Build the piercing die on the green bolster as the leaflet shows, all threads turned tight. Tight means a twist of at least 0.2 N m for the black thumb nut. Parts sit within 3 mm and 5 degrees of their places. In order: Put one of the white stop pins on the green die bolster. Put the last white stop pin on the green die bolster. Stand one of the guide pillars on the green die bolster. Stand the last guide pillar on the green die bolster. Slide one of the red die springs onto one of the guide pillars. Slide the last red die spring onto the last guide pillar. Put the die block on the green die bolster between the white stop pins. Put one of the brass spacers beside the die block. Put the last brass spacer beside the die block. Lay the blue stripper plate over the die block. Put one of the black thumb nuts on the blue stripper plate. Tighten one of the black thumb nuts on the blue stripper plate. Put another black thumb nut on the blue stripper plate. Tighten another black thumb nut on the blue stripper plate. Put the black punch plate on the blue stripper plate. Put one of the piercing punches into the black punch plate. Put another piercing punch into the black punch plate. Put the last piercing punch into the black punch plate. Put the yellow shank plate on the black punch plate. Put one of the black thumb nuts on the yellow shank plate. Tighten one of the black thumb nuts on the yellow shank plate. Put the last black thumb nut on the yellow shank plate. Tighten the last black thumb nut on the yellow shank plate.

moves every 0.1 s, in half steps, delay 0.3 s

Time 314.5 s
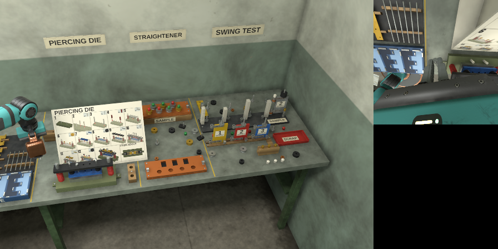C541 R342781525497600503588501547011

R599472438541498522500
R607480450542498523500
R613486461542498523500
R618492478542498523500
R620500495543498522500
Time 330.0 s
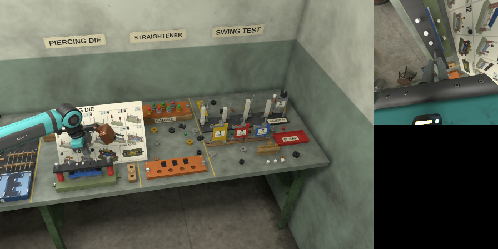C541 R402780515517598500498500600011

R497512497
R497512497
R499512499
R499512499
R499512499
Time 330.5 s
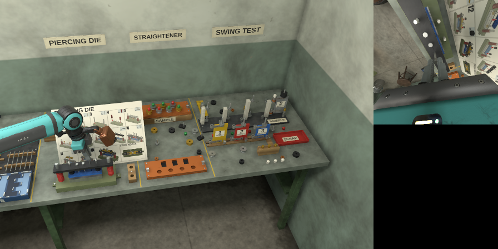C541 R401783515518598501498500600011

R500512497
R499512496
R497512497
R497512497
R499512499
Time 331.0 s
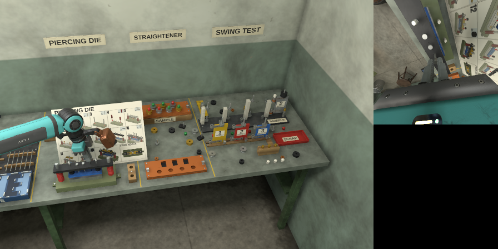C541 R401786515518598501498500600011

R499512499
R499512499
R499512499
R499512499
R497510497
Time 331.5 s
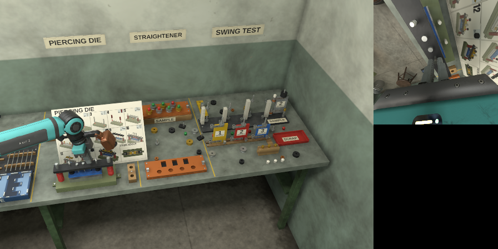C541 R401789515517598500498500600011

R497506497
hold
R499500499
hold
hold
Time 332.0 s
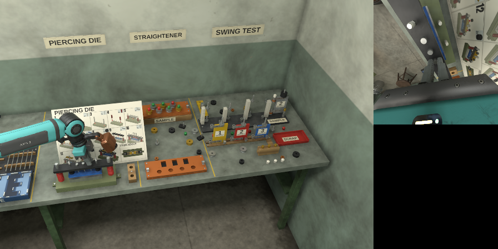C541 R401792515518598501498500600011

R500500497500500500512
hold
hold
hold
R494490497
R480472494
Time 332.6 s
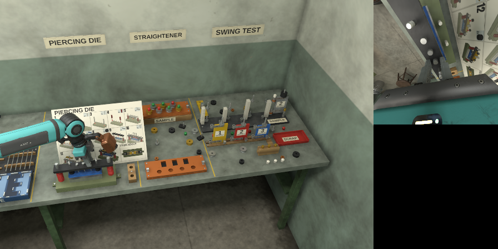C541 R402792515517598500498500600023

R459452492
R427438493500500503500
R398432498500502503500
R380436513500502506500
R374440527
R373446544500502506500
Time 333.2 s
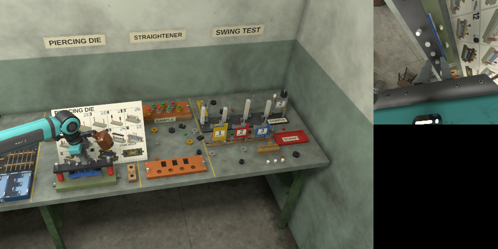C541 R396787514517599500498500600023

R377452557500502506518
R381458570500502506500
R385462580500502506500
R391466588
R395470595500502506500
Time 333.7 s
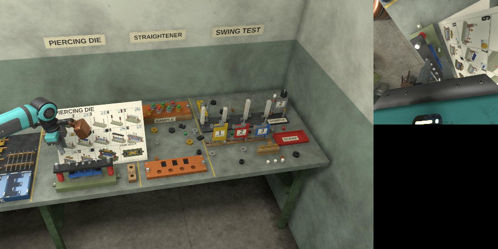C541 R372775521514599500500500600037

R400476601
R404482608500504506500
R411486613
R417490619503502506500
R424494623503502506500
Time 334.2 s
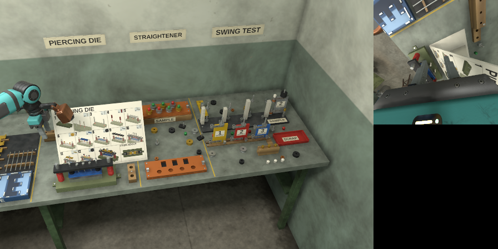C541 R350769539512599499501501600041

R432498626503502506500
R441504629500502506500
R449510632500502506500
R462516636
R473522637501502504500
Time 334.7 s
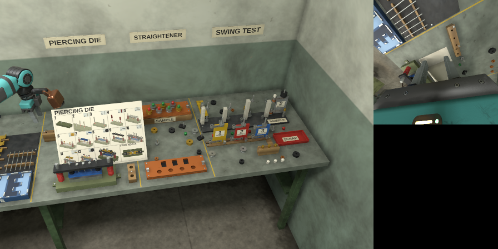C541 R334767563509600500503500600041

R489530636501502504500
R506538630503502506500
R523544619501502504500
R532544600501502504500
R526530564
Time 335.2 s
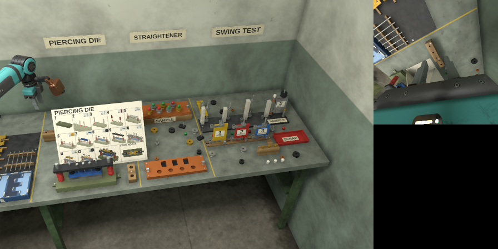C541 R327771591506600499504501600041

R514514531
hold
hold
hold
hold
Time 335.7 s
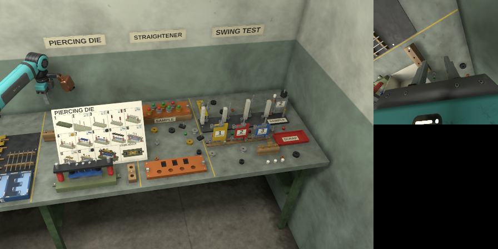C541 R332779610503600499505501600041

R499498499
hold
B500497500
B501492500
B501486500
B501480500
B501475500
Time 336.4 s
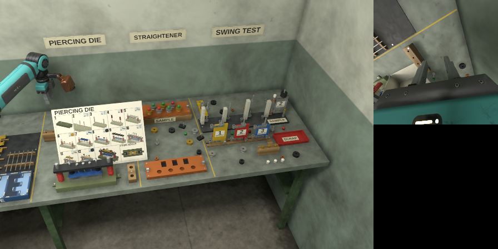C541 R332779610503600500505500600041

B502470500
B502465499
B502460499
B503456499
B503451500
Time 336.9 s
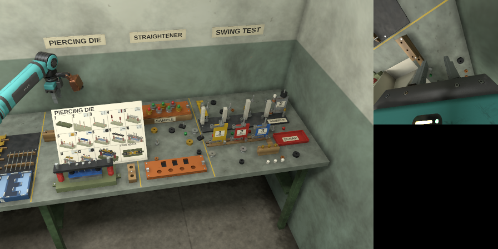C541 R344779613503600500505500600041

B503447500
B503443499
B504440499
B504437499
B504434499
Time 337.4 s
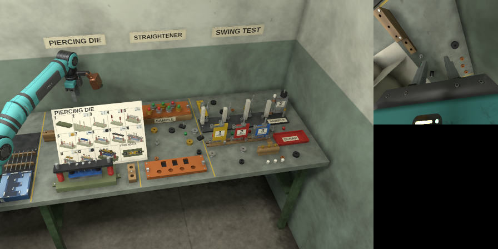C541 R369779617503600500505500600041

B504432499
B504430499
B504428499
B505427499
B505426499
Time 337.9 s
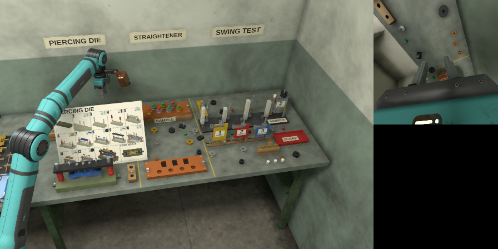C541 R404779624503600500506500600041

B504426499
B504426499
B504426499
B505427499
B505429499
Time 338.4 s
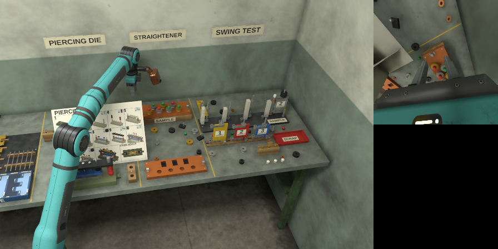C541 R444779631503600500506500600041

B504431499
B504432500
B504434500
B504438499
B503441499
